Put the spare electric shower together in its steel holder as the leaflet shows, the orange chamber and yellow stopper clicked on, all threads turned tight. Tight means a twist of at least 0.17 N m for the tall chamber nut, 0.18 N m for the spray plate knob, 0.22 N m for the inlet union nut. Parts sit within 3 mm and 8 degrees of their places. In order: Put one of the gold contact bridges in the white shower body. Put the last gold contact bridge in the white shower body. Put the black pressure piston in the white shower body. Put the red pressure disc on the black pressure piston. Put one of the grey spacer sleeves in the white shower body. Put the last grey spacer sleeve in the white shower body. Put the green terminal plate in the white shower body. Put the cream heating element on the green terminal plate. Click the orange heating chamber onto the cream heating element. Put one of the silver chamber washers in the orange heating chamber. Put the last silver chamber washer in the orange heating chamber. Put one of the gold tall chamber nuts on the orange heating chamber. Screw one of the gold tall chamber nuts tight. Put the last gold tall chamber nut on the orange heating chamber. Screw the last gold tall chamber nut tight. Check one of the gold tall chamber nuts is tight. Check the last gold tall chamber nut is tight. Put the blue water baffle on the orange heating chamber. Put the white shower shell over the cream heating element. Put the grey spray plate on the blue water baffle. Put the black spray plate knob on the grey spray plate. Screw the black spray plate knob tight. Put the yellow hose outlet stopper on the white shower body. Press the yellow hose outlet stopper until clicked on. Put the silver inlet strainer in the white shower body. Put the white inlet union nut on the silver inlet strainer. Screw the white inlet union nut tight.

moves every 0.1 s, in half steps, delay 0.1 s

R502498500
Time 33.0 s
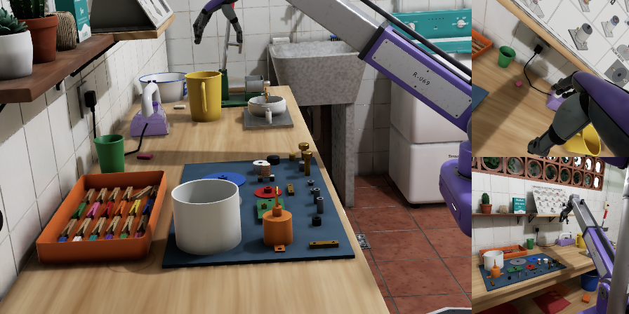C519 R488553650500600500401500512093t515490622i521603619m504605623r487605619l472601598e536517643

B499500504
B497498513
B494496526
B492494539
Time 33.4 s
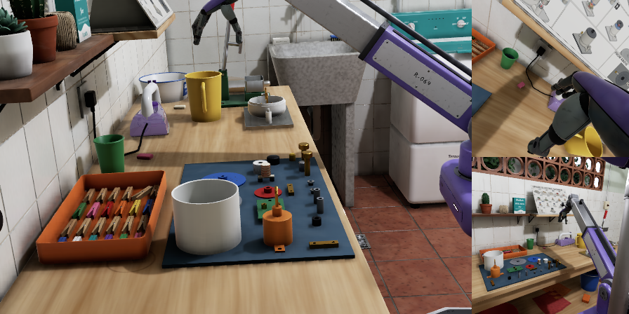C519 R487553644500600500400500508093t515490622i521603619m504605623r487605619l472601598e535517639

B489493550
B487491560
B486490569
B485489575
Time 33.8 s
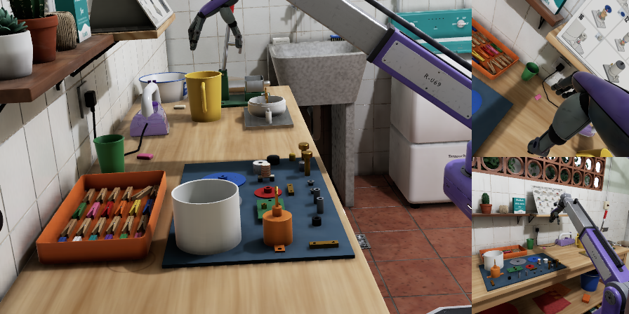C519 R488553617500600500400500492093t515490622i521603619m504605623r487605619l472601598e535517620

B483488579
B483488580
B484488579
B485488574
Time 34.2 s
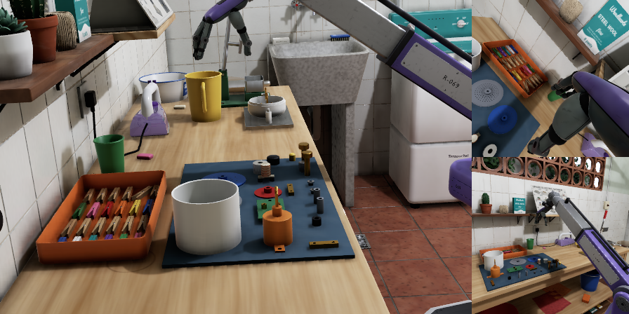C519 R495553580500600500405500469093t515490622i521603619m504605623r487605619l472601598e541517594

B485489569
B487491560
B489493551
B492495539
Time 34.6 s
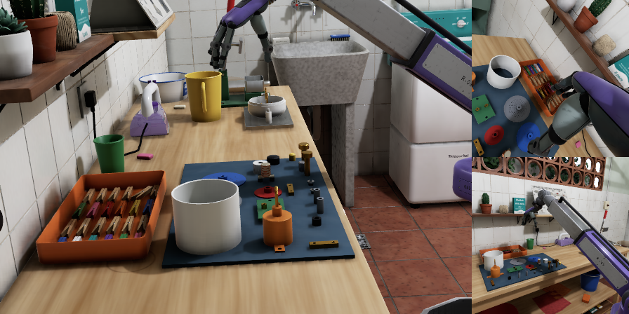C519 R507553554500600500412500453093t515490622i521603619m504605623r487605619l472601598e549517575

B495497525
B498498511
hold
hold
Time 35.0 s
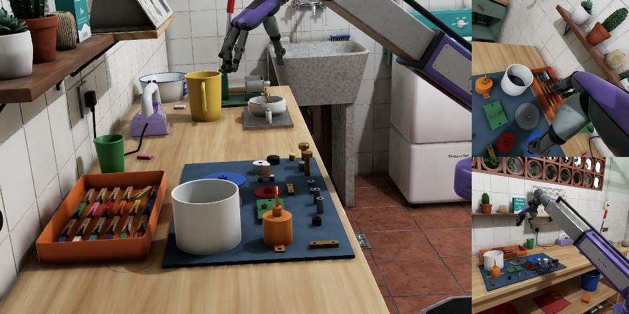C519 R510553547500600500414500449093t515490622i521603619m504605623r487605619l472601598e552517570

hold
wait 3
Re500500498
R502500502e500500500
hold
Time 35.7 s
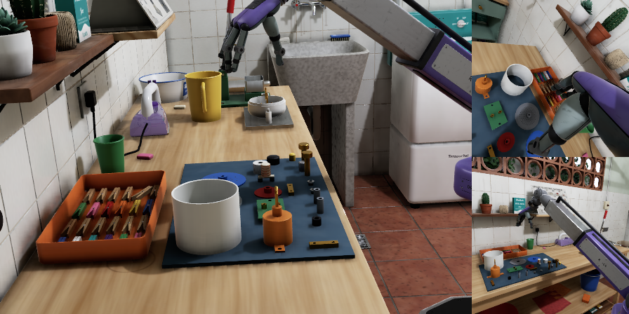C519 R510553547500600500414500449093t515490622i521603619m504605623r487605619l472601598e552517571

Re500500502
Re500500500
Re502496500
Re502498498
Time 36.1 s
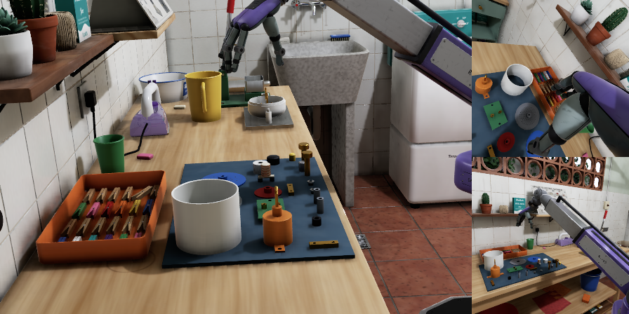C519 R510553547500600500414500449093t515490622i521603619m504605623r487605619l472601598e552517571

Re500498498
Re504494498
Re502496500
Re500498500
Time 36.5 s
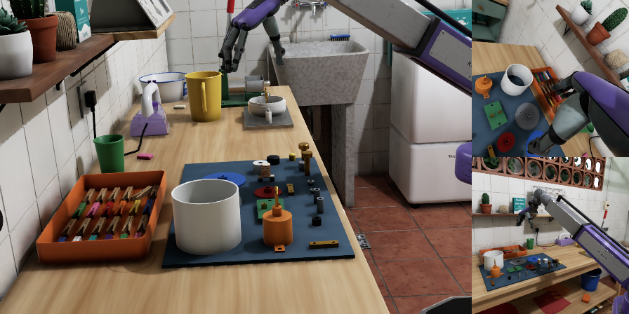C519 R510553547500600500414500449093t515490622i521603619m504605623r487605619l472601598e553516571

Re502496500
Re502494500
Re502496498
Re502494500
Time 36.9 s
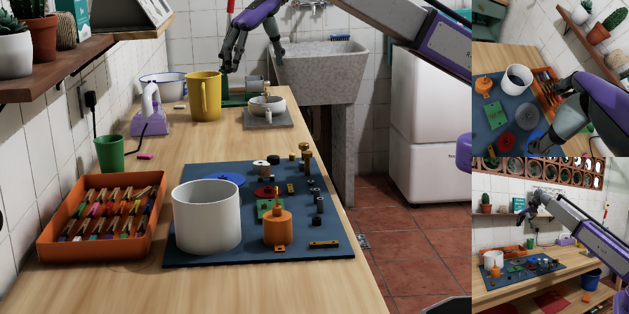C519 R510553547500600500414500449093t515490622i521603619m504605623r487605619l472601598e553515571

Re502494500
Re502496500
Re502496500
Re502496500
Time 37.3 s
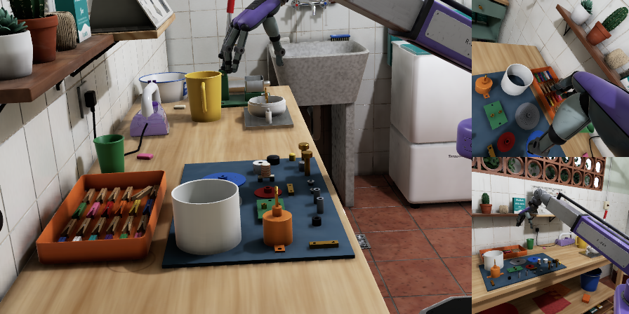C519 R510553547500600500414500449093t515490622i521603619m504605623r487605619l472601598e554514571

Re502494498
Re502494500
Re502494500
Re502494500
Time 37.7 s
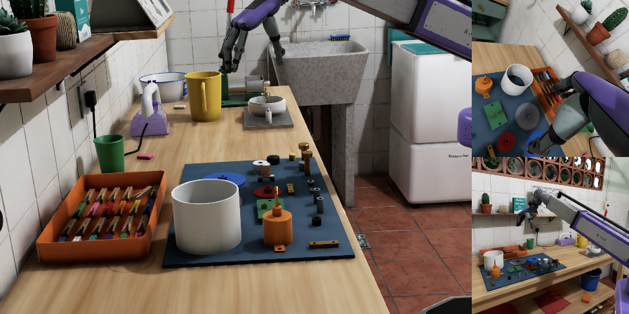C519 R510553547500600500414500449093t515490622i521603619m504605623r487605619l472601598e554514571

Re502494500
Re502494500
Re502494500
Re502494500
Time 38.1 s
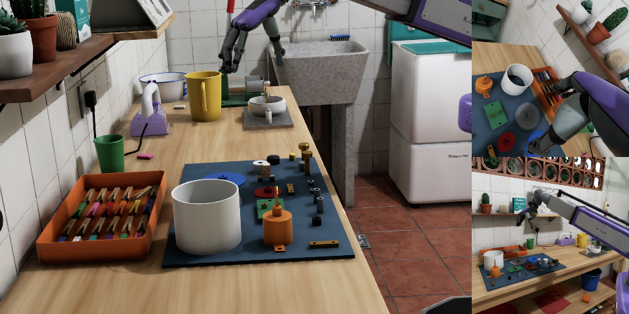C519 R510553547500600500414500449093t515490622i521603619m504605623r487605619l472601598e555512572

Re502494500
Re502494500
Re502494500
Re502494500
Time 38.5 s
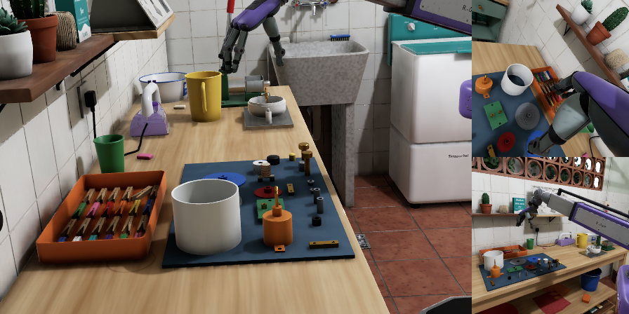C519 R510553547500600500414500449093t515490622i521603619m504605623r487605619l472601598e555511572

hold
Re502496500
Re502496498
Re502494498
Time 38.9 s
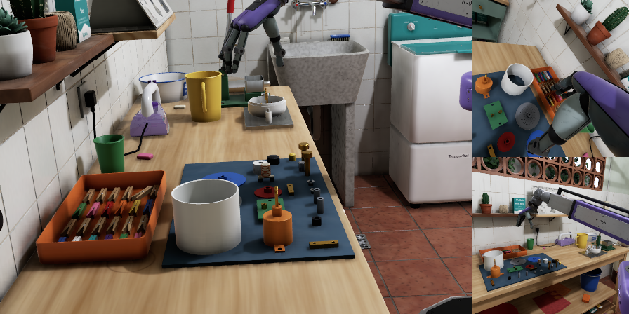C519 R510554547500600500414500449093t515490622i521603619m504605623r487605619l472601598e555511572

R500496502
Re500496500
hold
hold
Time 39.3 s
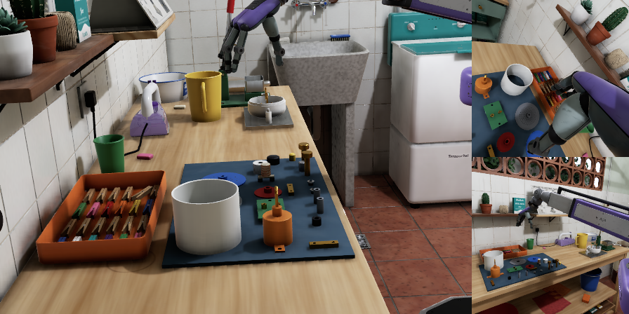C519 R510553547500600500414500449093t515490622i521603619m504605623r487605619l472601598e555510572

hold
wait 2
Ri499500500m500494501r500499500
Ri497500500m500474499r500482503l500494503
R502498500i496500500m501447484r501452496l501474507
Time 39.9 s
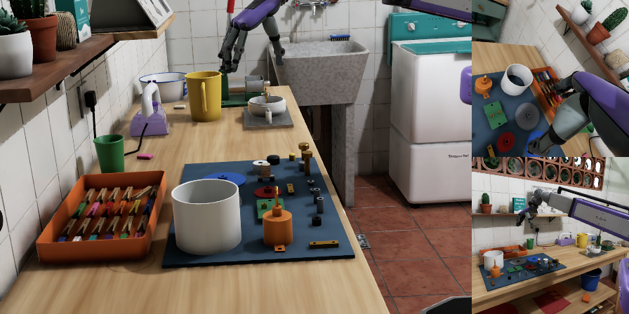C519 R510553547500600500414500449093t515490622i521603619m504601624r487604620l472601599e555510572

Ri496500500m502443468r502438475l507445495
Ri497500500m502461467r503449462l509442475
Rr503473464l507460467
Rm501495491r501492484l504485478
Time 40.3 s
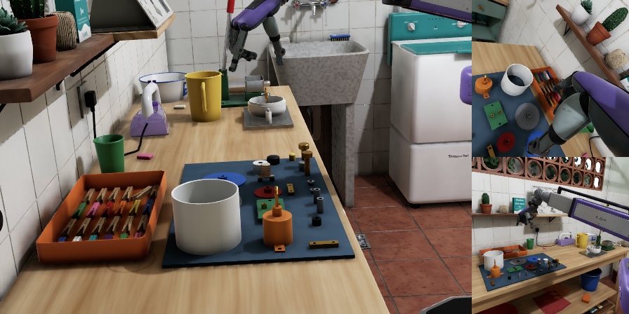C519 R510553547500600500414500449066t515490622i516603619m506539592r490536592l479540589e555510572

Rr501498495l503496490
R502500500t500502500i500499501r500499495l502499496
R509506487504504502500t500505500i500496501l501500497
R517516470508508503500t500505500
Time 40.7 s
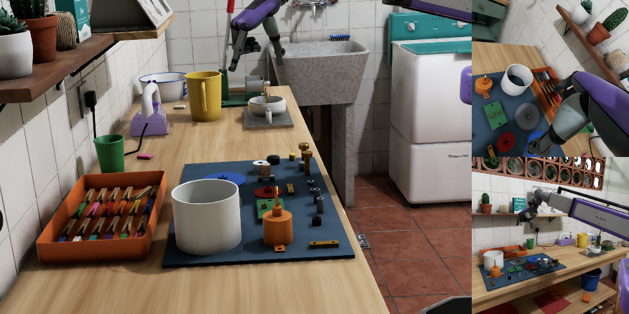C519 R510553547500600500414500449063t515491622i516603619m506537587r491532580l482532572e556510571

R530530445512514503500t500505500i500497501
R536542427515518506500
R544552414519522506500t500502500
R548554409521524508500i500498501
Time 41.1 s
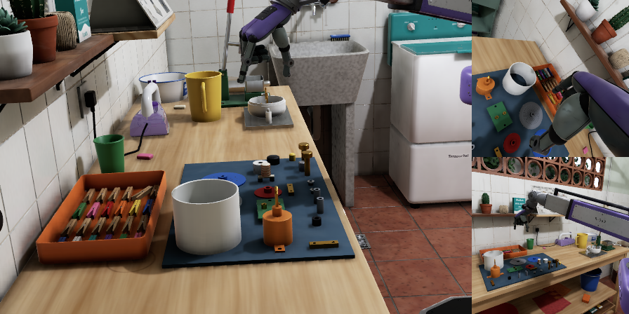C519 R516560535498600509409502458056t515497622i516599620m506537587r491531579l482532570e564516553

R548556407521524508500t500508501i500494502m500499498r500500498l501500500
R548554407521522508500t500501500i500499500m500500499r500500499
R546556406521522506500t500499500l500500501
R546558406521522506500i500502499m500500501l500500501
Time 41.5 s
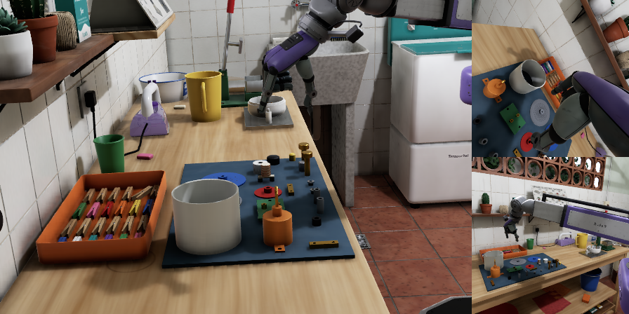C519 R525571517495597524404502474050t515501623i516596621m506536586r491531578l482532570e574526528

R544564412519522506500
R541572418517522506500
R538580428515520506500
R533588435516516504500
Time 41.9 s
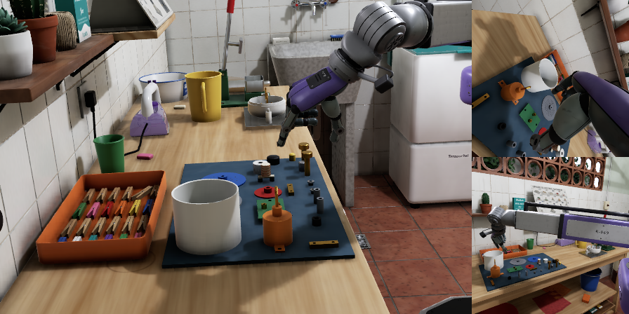C519 R533585500496593538401500489053t515498622i516597620m506536587r491532578l482532570e580540504

R528596447514512504500
R521602456510510503500
R515600471506508503500
R510592483504506500500
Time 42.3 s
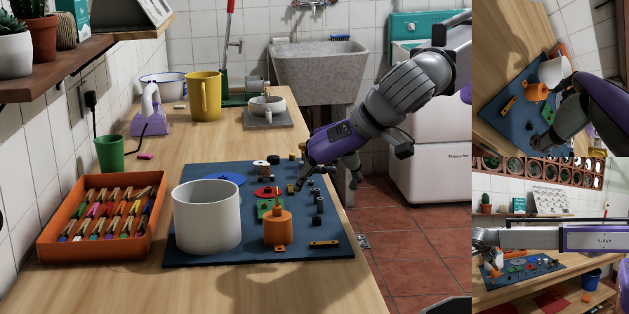C519 R538604490497589546400498498053t515498622i516597620m506536587r491532578l482532570e582559490

R507572493
R504548498
R502522502
hold
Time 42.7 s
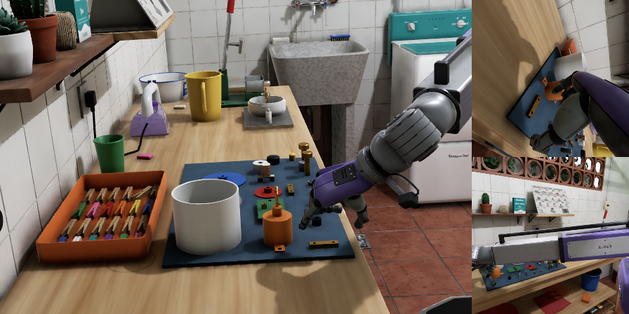C519 R539618488498588547400498500053t515498622i516597620m506536587r491532578l482532570e583568488

hold
hold
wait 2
R502496502
R502494502
